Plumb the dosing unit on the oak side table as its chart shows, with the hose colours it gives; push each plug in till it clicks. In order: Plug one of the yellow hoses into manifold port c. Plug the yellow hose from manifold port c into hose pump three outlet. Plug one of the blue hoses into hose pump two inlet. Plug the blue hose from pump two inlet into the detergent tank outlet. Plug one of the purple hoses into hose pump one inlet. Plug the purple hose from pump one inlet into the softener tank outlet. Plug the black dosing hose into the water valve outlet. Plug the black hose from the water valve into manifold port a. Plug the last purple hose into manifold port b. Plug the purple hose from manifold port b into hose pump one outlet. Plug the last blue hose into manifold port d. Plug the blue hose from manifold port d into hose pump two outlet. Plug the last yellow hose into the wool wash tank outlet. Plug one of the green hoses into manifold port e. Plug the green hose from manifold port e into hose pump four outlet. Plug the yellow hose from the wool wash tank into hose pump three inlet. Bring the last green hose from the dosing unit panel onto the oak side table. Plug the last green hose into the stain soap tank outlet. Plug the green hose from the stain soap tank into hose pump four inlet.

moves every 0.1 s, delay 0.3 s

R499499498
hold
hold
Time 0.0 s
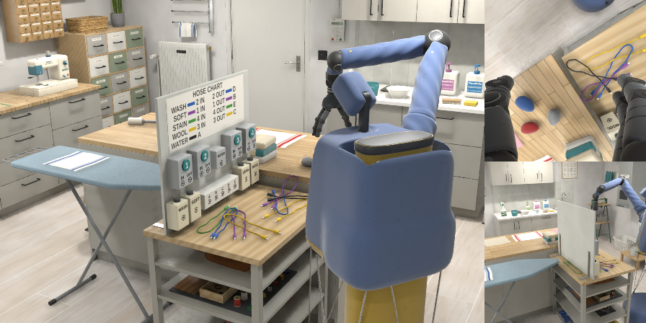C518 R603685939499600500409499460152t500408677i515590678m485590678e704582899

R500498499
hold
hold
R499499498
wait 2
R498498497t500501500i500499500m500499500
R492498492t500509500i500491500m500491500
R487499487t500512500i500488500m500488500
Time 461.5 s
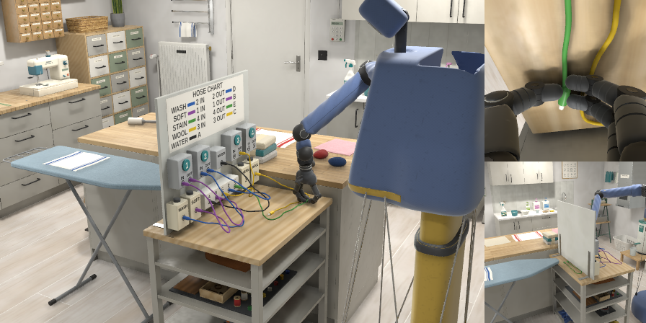C518 R573775934508599511427498569003t500485658i515509659m485513660e647620946

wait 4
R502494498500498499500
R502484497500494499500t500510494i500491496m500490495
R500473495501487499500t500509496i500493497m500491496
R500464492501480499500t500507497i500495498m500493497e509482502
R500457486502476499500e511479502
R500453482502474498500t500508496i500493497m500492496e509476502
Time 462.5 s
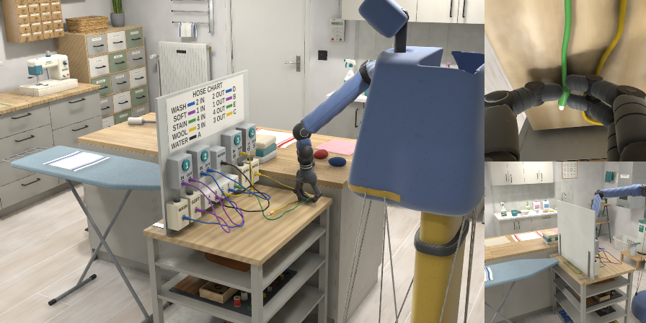C518 R574771933508599511423499564003t500485658i515509659m485513660e649617946

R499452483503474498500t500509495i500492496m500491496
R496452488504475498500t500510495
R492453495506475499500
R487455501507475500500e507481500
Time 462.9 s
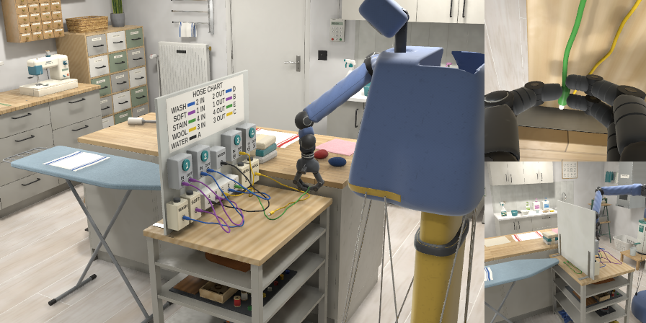C518 R573753927504599516405498532004t500484659i515509660m485513660e654607947

R483456509509475501500m500490495e507481500
R479457515510476502500
R478457518511476502500
R478459519511476502500
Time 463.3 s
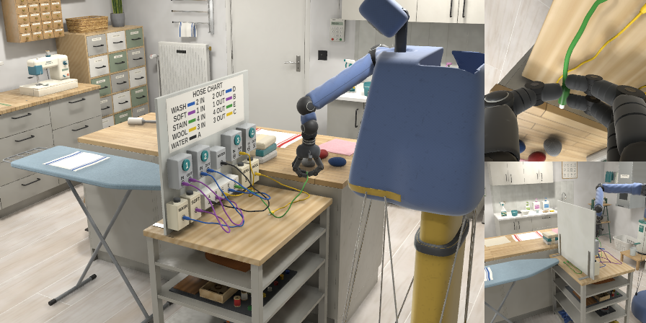C518 R569733927496597525400497495004t500485659i515509661m485513661e658599947

R477459521510476503500
R476461523508476502500e528494497
R475466528505475500500e524494497
R473472532501475497500e519494497
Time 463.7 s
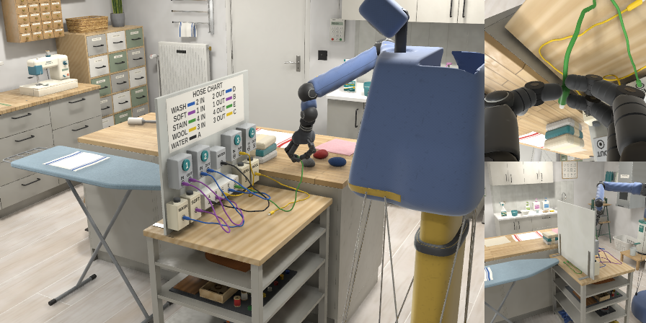C518 R559715935482592536409497459004t500484659i515509661m485513661e667595946

R474481536496476494500e504494499
R474488538493477491500
R473495539491478489500
R472503538491480488500
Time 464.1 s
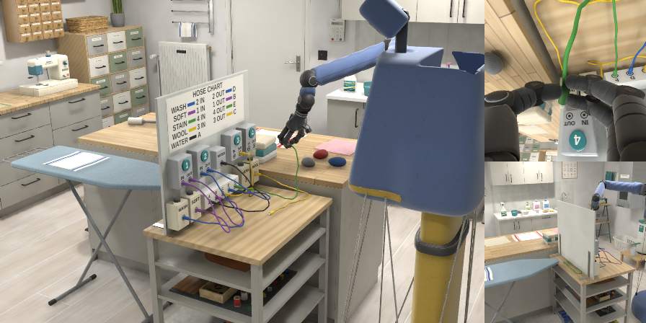C518 R548702948471591531429501429004t500484659i515509661m485513661e672591945

R471514535493486489500e441496501
R470525530495492491500e433500498
R472529524497496494500
R475525518499498497500
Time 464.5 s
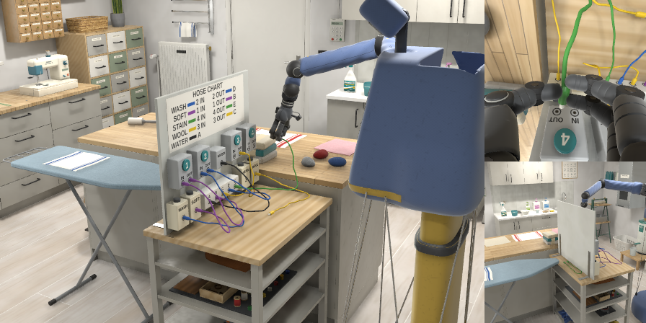C518 R538702963479597512452500412004t500484659i515509661m485513661e659588946

R480519513
R484514509
R491507504
hold
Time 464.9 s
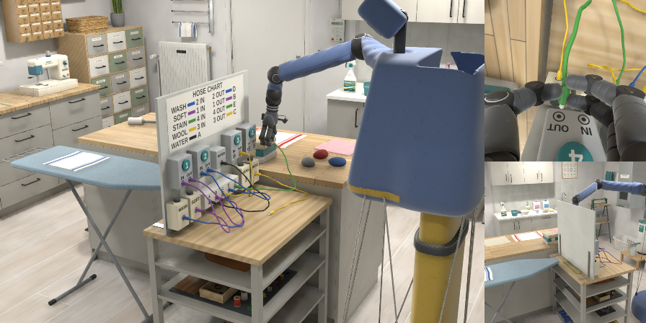C518 R524715975488599504460499408004t500484659i515509661m485513661e632591944

R500498498501500500500t500509495i500493496m500492496
Rt500507496i500494497m500493497
hold
hold
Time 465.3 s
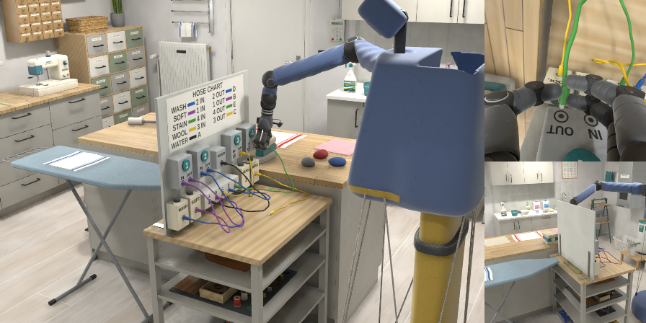C518 R521718977488599505460499408004t500484659i515509661m485513661e629592944

hold
hold
hold
hold
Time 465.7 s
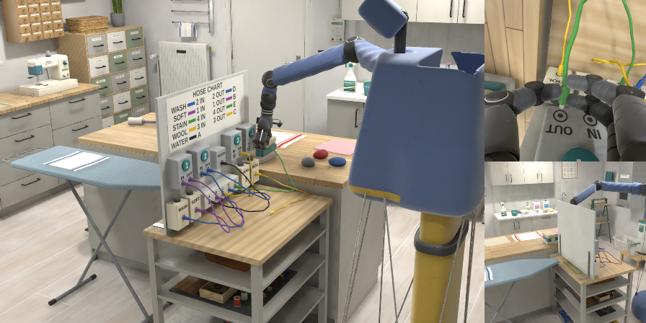C518 R520718977488599505460500408004t500484659i515509661m485513661e629592944

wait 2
R498496499501502502500
R496494499502503503500
R495495500502502502500
R494497502
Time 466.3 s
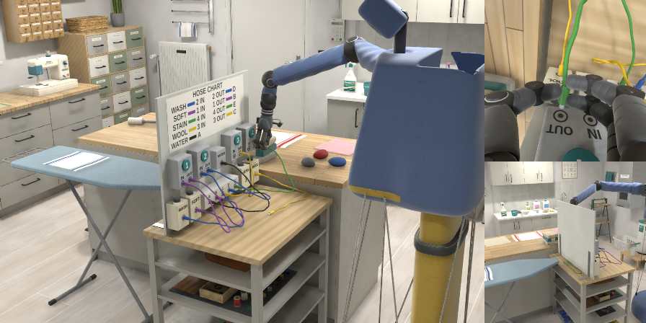C518 R520717978487599506459500409004t500484659i515509661m485513661e629592944

R494499502
R494499502
R496498501
R497498501
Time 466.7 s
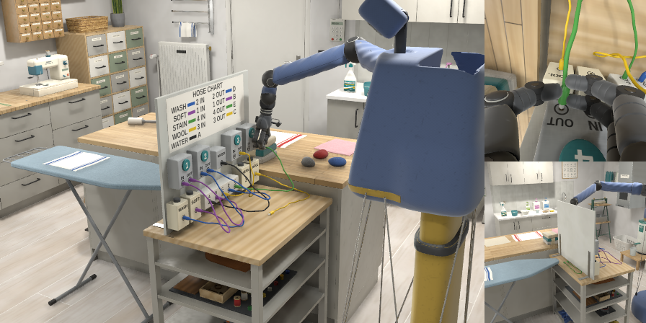C518 R517717979485599507457500410004t500484659i515509661m485513661e628593944

Rt500509495i500493496m500492496
Rm500491496
Rt500510494i500492495m500490495
hold
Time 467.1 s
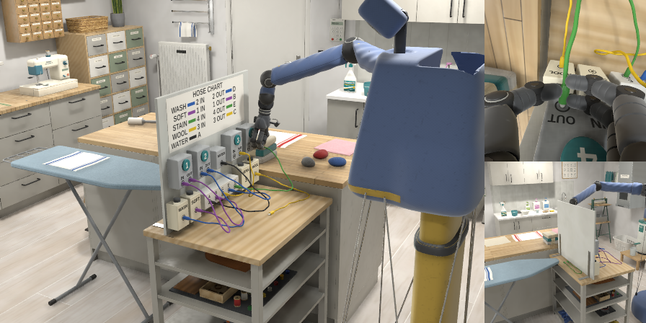C518 R516717980485599507457500410004t500484659i515509661m485513661e627593943

Rt500512493i500490494m500488494
R497497500t500519488i500485490m500483490
R495497501t500521486i500482489m500481489
R493498502t500522485
R493498502i500483489m500480488
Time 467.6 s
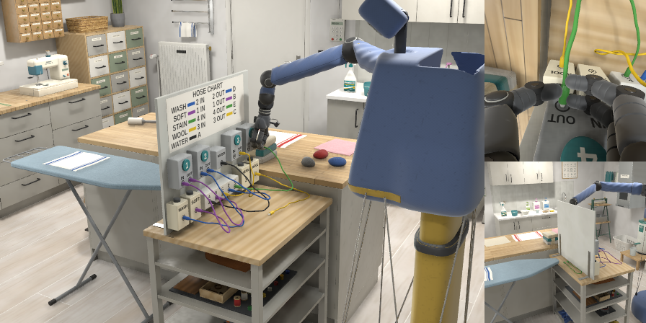C518 R516717980485599508457500410004t500484659i515509661m485513661e626593943

R492498503
R491498503
R491498503
hold
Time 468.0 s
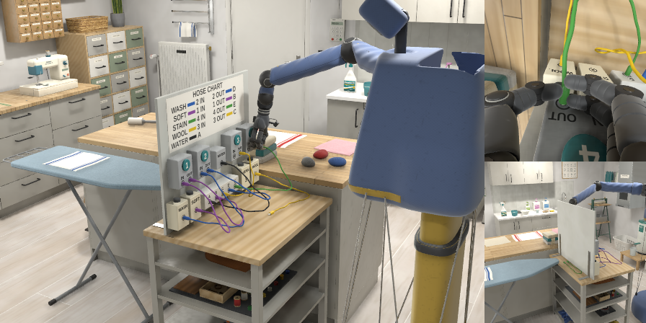C518 R515717980485599507457500410003t500485659i515508660m485513661e624593943

hold
R498498499i500484489e496498499
R502498497t500513491i500492493m500488492e500497500
R502498497t500499498i500506498m500501497e500500500
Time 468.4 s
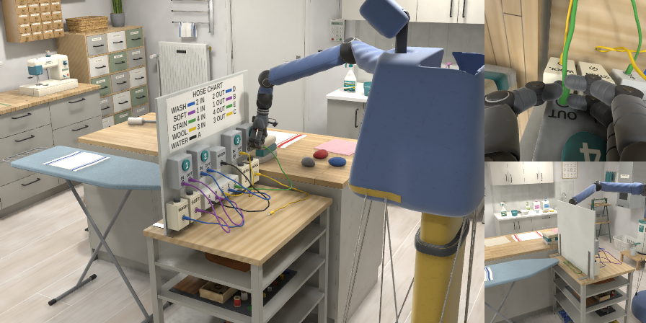C518 R514717981485599507457500410003t500485659i515508660m485513661e623594943

R502498497t500491499i500515500m500510499e499503500
R504497495t500490500i500515500m500512500e502505501
R507496494t500490501i500513500e503503501
R510497493t500496500i500505500m500504500
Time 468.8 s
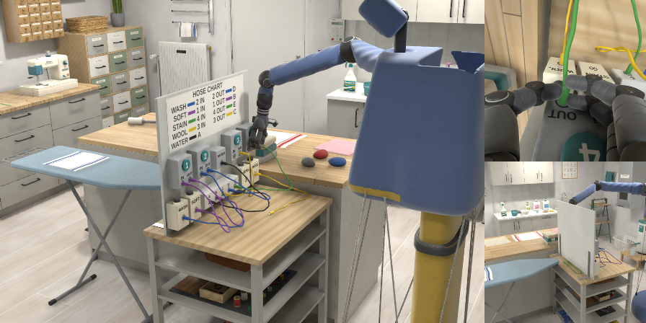C518 R514717981485599508457500410004t500484659i515510660m485513660e624592943

R510497493t500499500i500501500
R511495493t500501500i500498500
R510493493
R506494495
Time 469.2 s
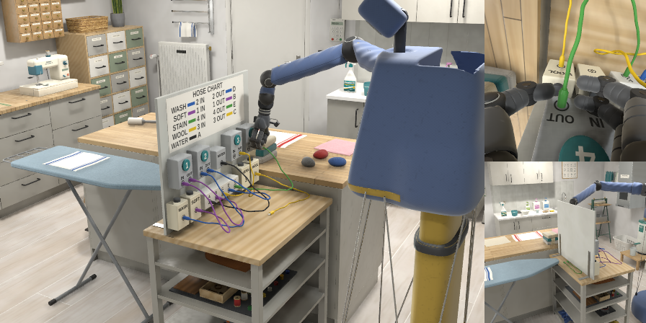C518 R517717979485599508457501410028t500474658i515525660m485524660e629592944

hold
hold
hold
R507488494
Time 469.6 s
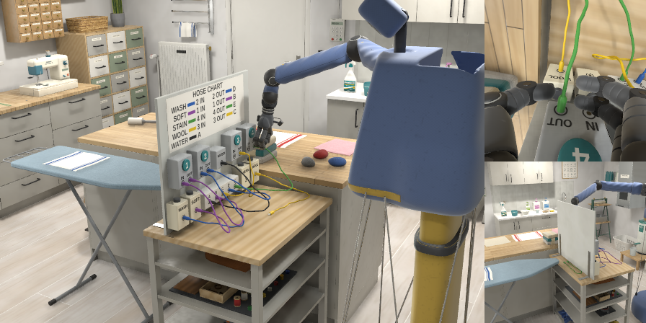C518 R520715977485599508457501410026t500475658i515523660m485524660e632591944

R514477489500499500500
R521473478500493500500
R524476468500487500500e528490502
R523482462500483500500e525491501
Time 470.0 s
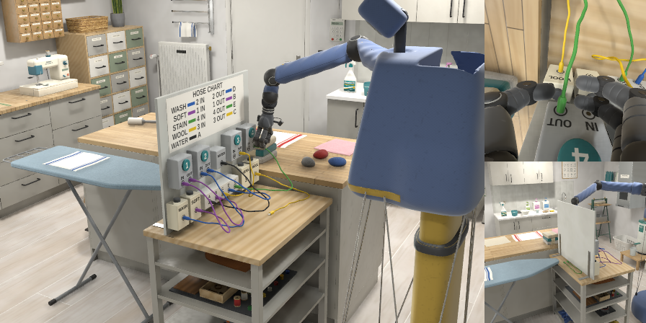C518 R522712976485599508457501410026t500475658i515523660m485524660e636589945

R520489460499481499500
R516499459499481499500
R511506458499481499500
R508513457499481499500
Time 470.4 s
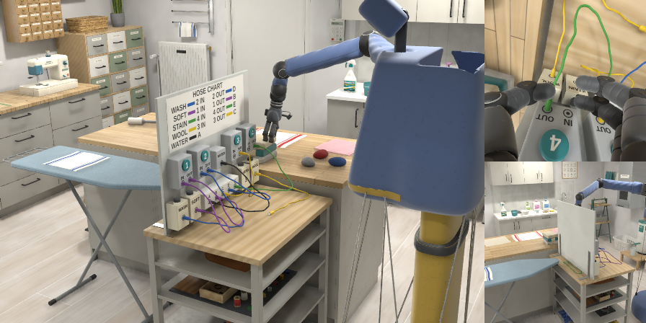C518 R532704963483598505476501403026t500475658i515523660m485524660e649585945

R506518456499481499500e498505501
R506520456499481499500e493504500
R506519456499481499500
R506519456499481500500
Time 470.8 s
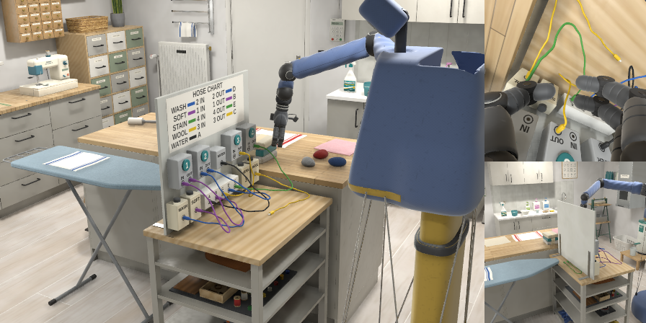C518 R536708945484599500504501400026t500475658i515523660m485524660e652587946

R505519457499482500500
R503523461499482500500
R500526465500481500500
R498530470500481500500e482523500
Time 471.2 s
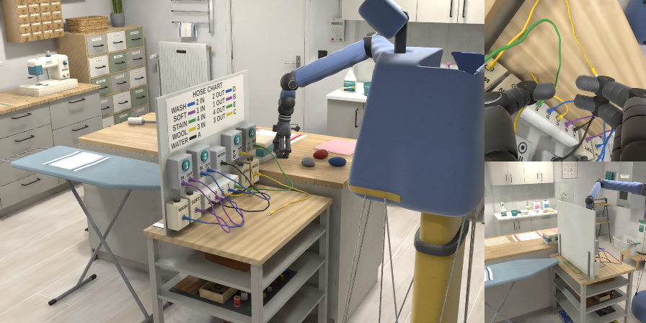C518 R538716929485599496529501404026t500475658i515523660m485524660e649588946

R495534476500482500500e481526500
R492538483499482500500e475523498
R490541486500481500500e471520497
R489542488500482500500e469521496
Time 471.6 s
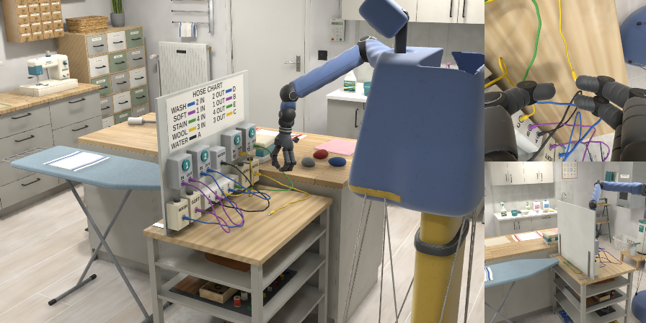C518 R538730913488599492557500418026t500475658i515523660m485524660e640597946

R490539489500483500500
R492531492500486501500e482523496
R495522494500490501500e491525497
R498511496e499517499
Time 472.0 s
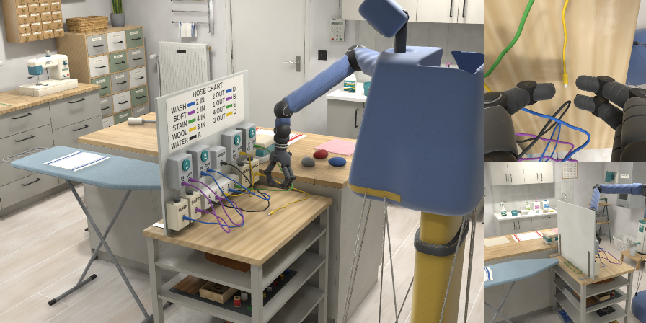C518 R534748908492599489577499436026t500475658i515523660m485524660e626605944

R500502497501499501500
hold
R500497499
hold
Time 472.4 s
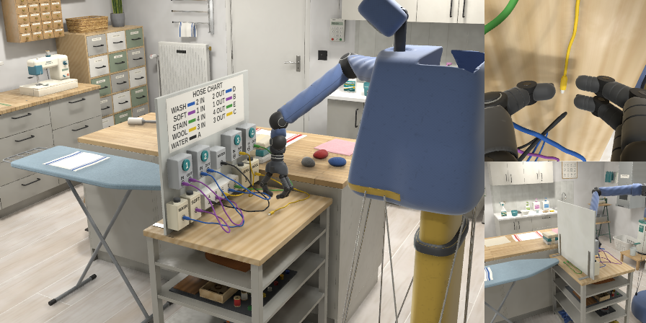C518 R532757906493599488584499446026t500475658i515523660m485524660e624611943

hold
R500499499
R500499499
R500499499
hold
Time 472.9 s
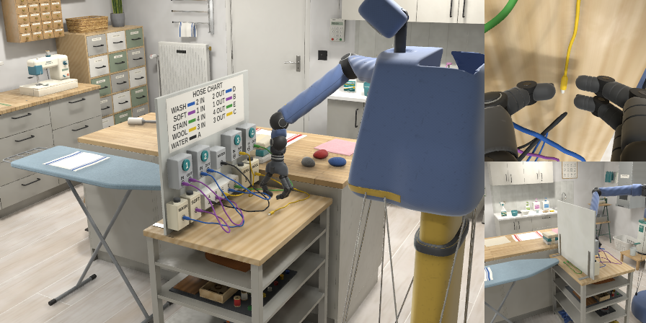C518 R532757906493599489584500446026t500475658i515523660m485524660e624611943

hold
R498507495
R496516492499501499500
R494523490
R493526489500501499500
R495525491
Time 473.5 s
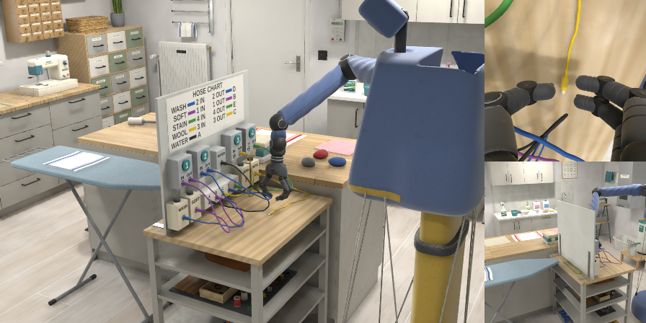C518 R531761904493599488584499446026t500475658i515523660m485524660e621614942

R498519495
R500513498
R501510499
R501505499
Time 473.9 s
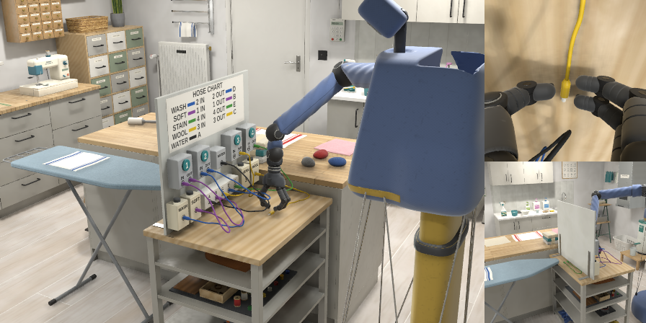C518 R528771902494599488583498445026t500475658i515523660m485524660e615621940

hold
hold
R499501498t500504500i500496500m500495500
R499502497
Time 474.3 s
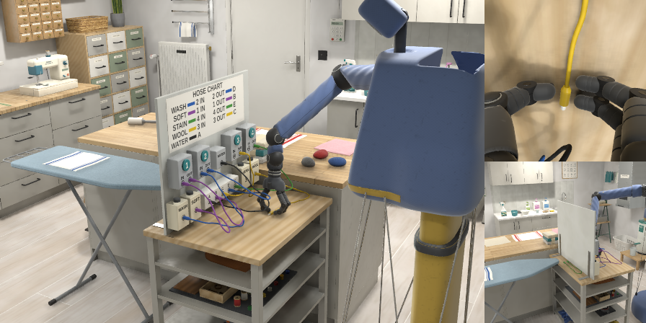C518 R528774902494599488583498445026t500475658i515523659m485524660e615623939

Rt500504500i500496501
Rt500503500i500497501m500495500
Rt500503500i500497501m500495500
R500501499t500503500
Rt500503500i500497502m500495500
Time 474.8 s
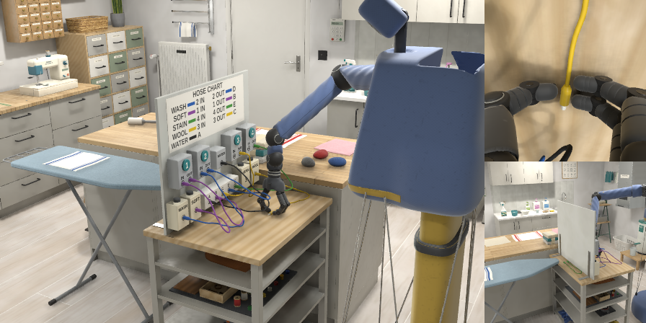C518 R528775901494599488583498445018t500479658i515519658m485519660e614623939

Rt500503500i500497502m500495500
Rt500499501m500501500
Ri500497502m500501500
Rt500498500i500497501
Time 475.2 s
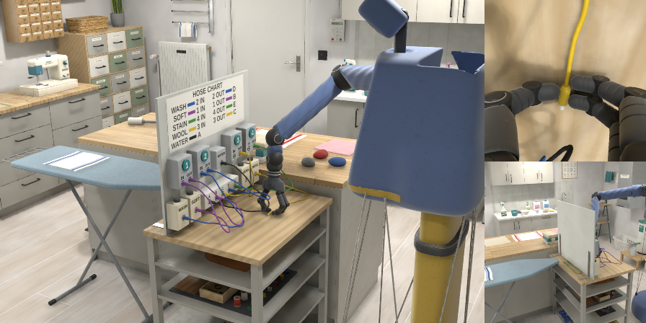C518 R528775901494599488583498445011t500482658i515516658m485515660e614623939

Ri500497502
Ri500497502
Ri500497502
Ri500497502
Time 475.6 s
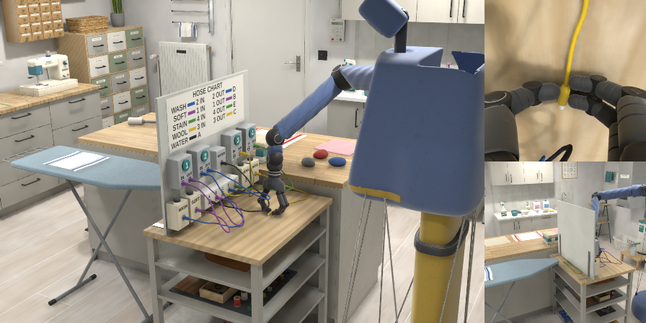C518 R528775901494599488583498445010t500481658i515513659m485515660e614623939

Ri500497502
Ri500496502
Ri500496501
Ri500496501
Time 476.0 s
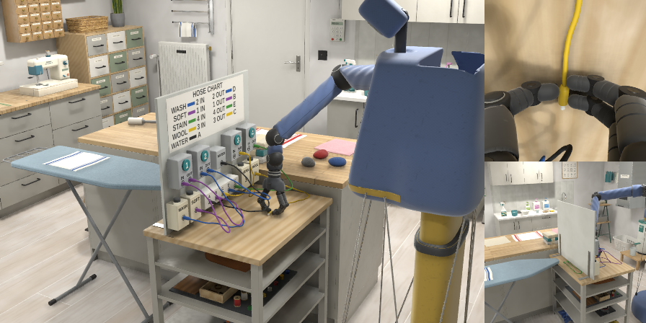C518 R528775901494599488583498445010t500480658i515510659m485515660e614623939

Ri500496501
Rt500504499i500499500m500498499
Rt500509497i500496498m500494497
Rt500513494i500492496m500490495
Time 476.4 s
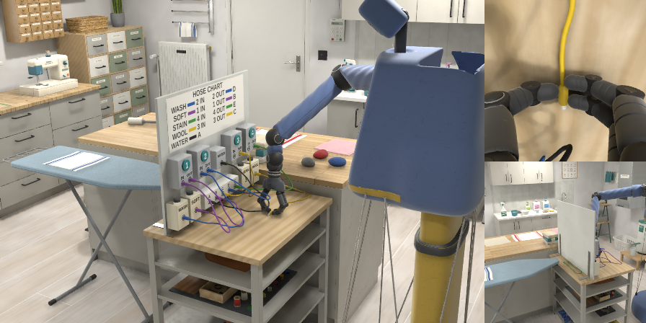C518 R528775901494599488583498445009t500480658i515508659m485515660e614623939

R500501498499500500500t500514493i500491496m500489495
Ri500490496e498500499
Rm500490495
hold
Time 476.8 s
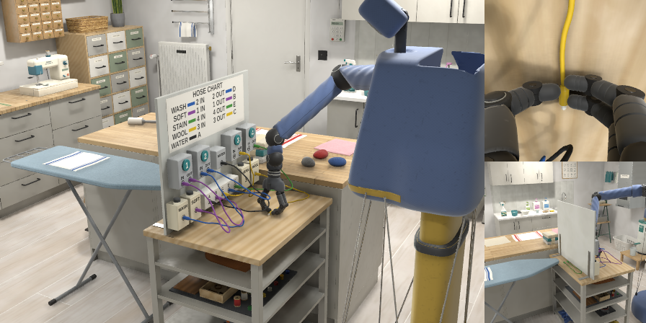C518 R528775901494599488583498445005t500483658i515508658m485513659e614623939

Rm500489495
hold
hold
R500495499
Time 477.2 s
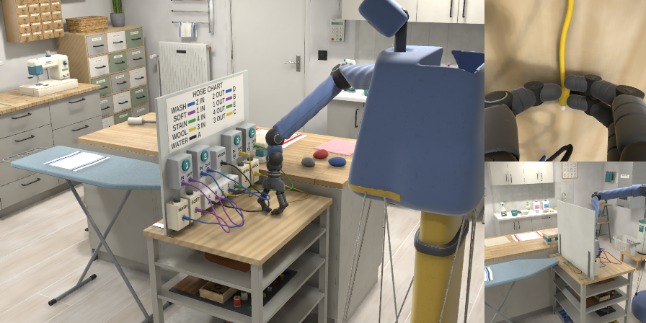C518 R528775901494599488583498445004t500484658i515507659m485513660e614622939

R500487499t500511495i500491497m500491496
R508475499500503501500t500509496i500492496m500493496
R520466500501507502500t500507497i500493497m500494497
R528459502500513503500t500508496m500493497
R528454503499517504500i500492496e553480512
